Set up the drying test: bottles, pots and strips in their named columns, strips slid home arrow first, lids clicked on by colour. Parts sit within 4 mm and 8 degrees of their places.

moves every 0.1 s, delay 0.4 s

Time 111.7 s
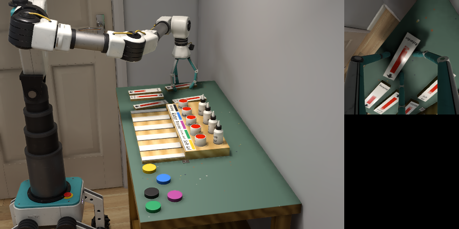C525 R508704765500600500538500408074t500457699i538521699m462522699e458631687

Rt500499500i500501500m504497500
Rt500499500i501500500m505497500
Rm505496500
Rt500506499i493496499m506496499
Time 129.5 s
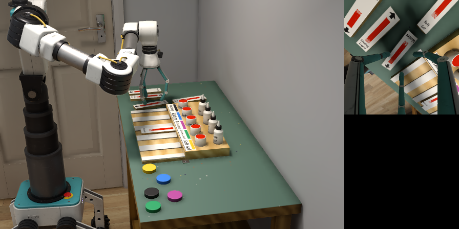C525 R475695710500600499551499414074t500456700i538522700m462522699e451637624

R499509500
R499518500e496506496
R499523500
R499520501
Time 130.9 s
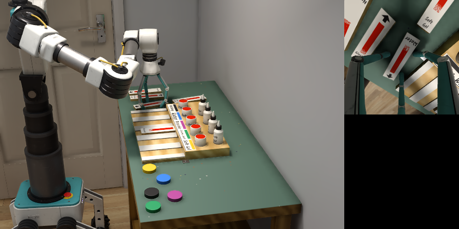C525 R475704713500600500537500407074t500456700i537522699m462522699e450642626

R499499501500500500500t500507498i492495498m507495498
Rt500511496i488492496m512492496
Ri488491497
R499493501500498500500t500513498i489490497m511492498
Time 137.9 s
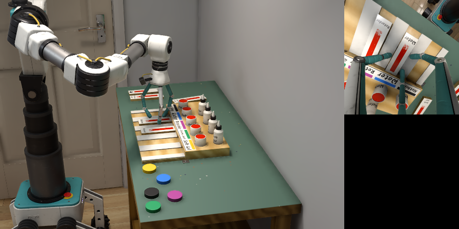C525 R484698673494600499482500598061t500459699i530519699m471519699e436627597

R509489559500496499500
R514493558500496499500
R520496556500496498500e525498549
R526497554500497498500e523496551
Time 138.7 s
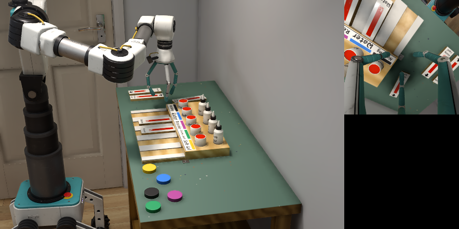C525 R490689707497600499474500597074t500456699i537522699m463522699e454626622

R539512530500497498500
R530518521500497498500
R518517511
R508510505501499498500
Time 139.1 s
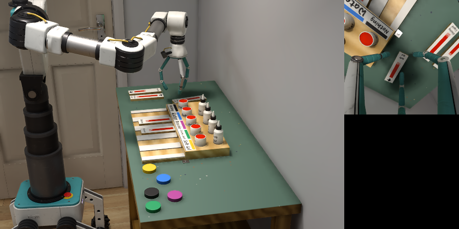C525 R505689723498600499469500595074t500456699i537522699m463522699e460625642

hold
hold
hold
R499500501
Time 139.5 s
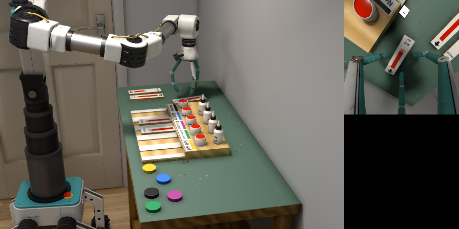C525 R515695730499600499467500594074t500456699i537522699m463522699e462626656

R499509501
R499518501
R499523501
R499520500
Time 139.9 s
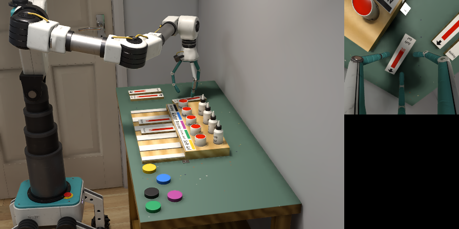C525 R516695730500600500466500594074t500456699i537522699m463522699e462626655

R499511500
hold
R499500501
hold
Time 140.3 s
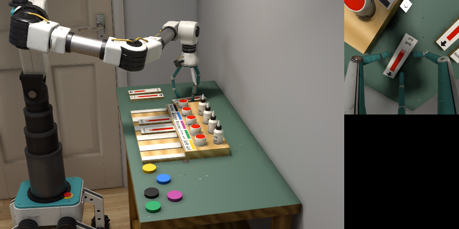C525 R516701730500600500466500594074t500456699i537522699m463522699e462629656

hold
Rt500506500i496497500m504497500
Rt500511500i491494500m509494500
Rt500512500i490494500m510494500
Rt500512500i490494500m510494500
Rt500502500i498499500m502499500
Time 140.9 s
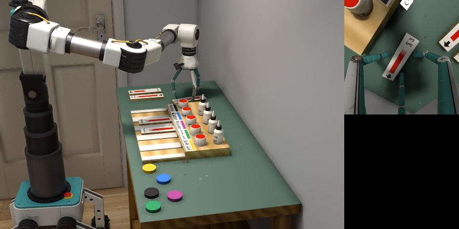C525 R516704730500600500466500594074t500456699i537522699m463522699e461631656

Rt500505499i494496499m505496499
Rt500509497i489493497m510493497
Rt500511497i487492497m512492497
R499492500t500513497i488491497m513492497e501494499
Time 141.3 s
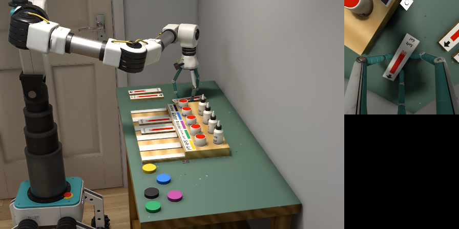C525 R516704730500600500466500594053t500467700i529517699m472517699e461631656

R498479500i491491498m510491498e503488498
R495465494500501500500i492491498m508491498e503482490
R488456484m506491498
R481456471500502501500i493490498
R475464460500502501500
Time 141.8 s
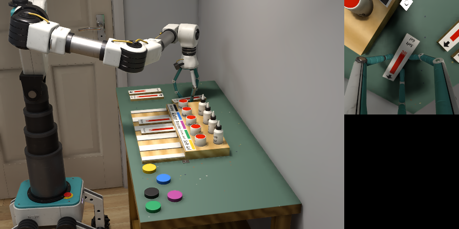C525 R516703730500600500466500594046t500468699i524516699m477516698e461630656

R472475452500503501500m506490498
R471483447i494489497
R472489445499502501500
R473492444499502502500
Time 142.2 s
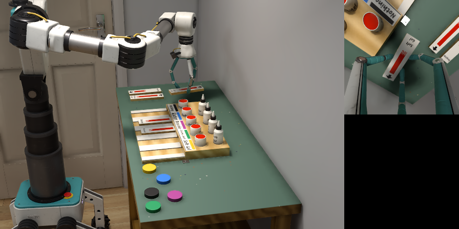C525 R512690725500600500467500595046t500468699i523516699m477515699e462624648

R475493444499502502500e476495447
R477493443499502502500
R480493442499502501500i495490498m505490498
R481494441500503501500
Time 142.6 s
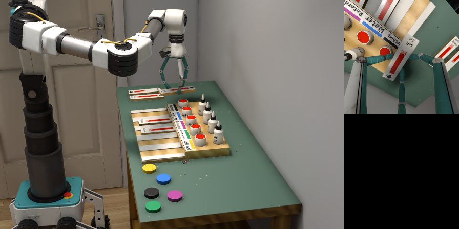C525 R501683704500600500471500596046t500468699i524515699m476515699e457623628

R484494440
R485494440499502501500
R488494440499502502500i496489498m504490498
R490494440499502502500
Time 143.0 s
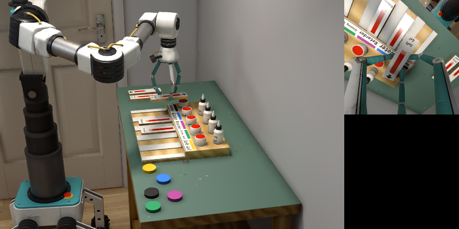C525 R493681683498600500473500596046t500468699i524515699m476515699e447621609

R492493439499502501500e461490466
R494493438499502501500e463489470
R496494438499502501500e462490472
R498497439499503501500e467493478
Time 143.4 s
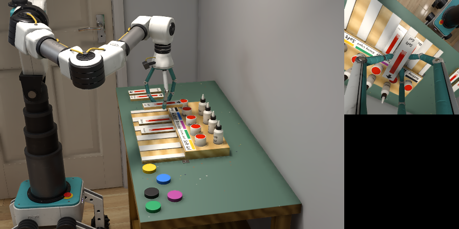C525 R488680663497600500476500597046t500467699i524515699m476515699e434619593

R500502440e467495480
R502509441499502501500
R503522448499502501500
R503537461
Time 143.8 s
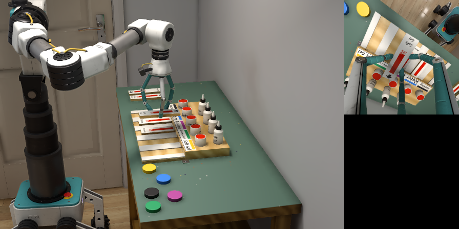C525 R486678638496600500478500598046t500467699i524514699m476514699e420616582

R501544477499502500500
R500542490
R499531498
R499517501
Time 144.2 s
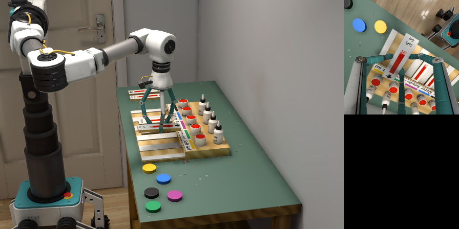C525 R487683617494600499481500598046t500467699i524514699m476514699e410615576

hold
hold
hold
hold
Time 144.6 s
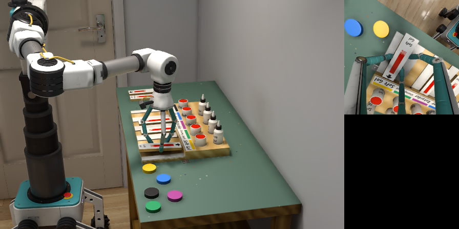C525 R487696613494600499483500598046t500467699i524514699m476514699e408618575

hold
R499499501
R499500501
R500502501500500501500
R501503501
R501504501
R503502502
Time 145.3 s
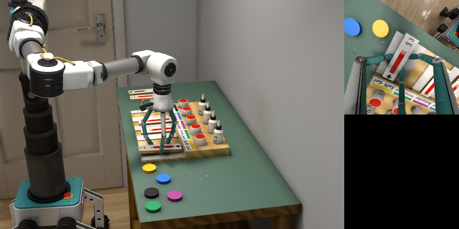C525 R487698613495600499483500598046t500467699i524514699m476514699e408618575

R504500502
R506499503
R506499503
R506499502
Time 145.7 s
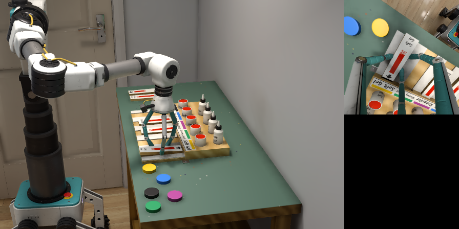C525 R488700613494600499483500599046t500467699i524514699m477514698e409619576

R506499502m502490499
R506499502
R506499502
R506499502
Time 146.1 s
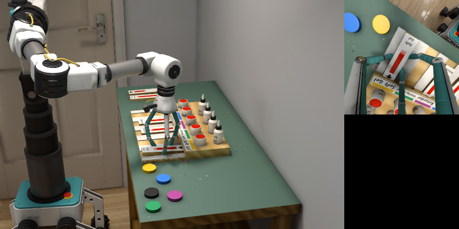C525 R490700613494600499483500598046t500467699i525514699m477514698e411620577

R506499502
R505499502
R503499502
R499499501
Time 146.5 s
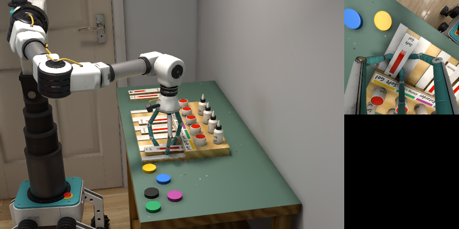C525 R493700614494600499483500598046t500467699i525514699m477514698e413620578

hold
hold
R499499501
hold
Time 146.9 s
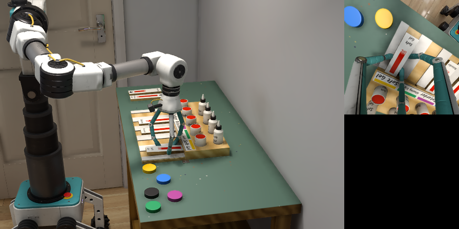C525 R494700614493600499483500599046t500467699i525514699m477514698e414621579

hold
Rt500510498i496493498m501493499
R499498501t500503500i499498500m500498500
Rt500499500i501500500m499500500
Rt500499500i502501500m499501500
R499498501t500499500i502501500m498501500
R499496502t500498500i503501500m497501500
R498487507t500494500i507504500m491504500
R496477516500500499500t500490500i511506501m487506501
R492474533t500493500i509506500
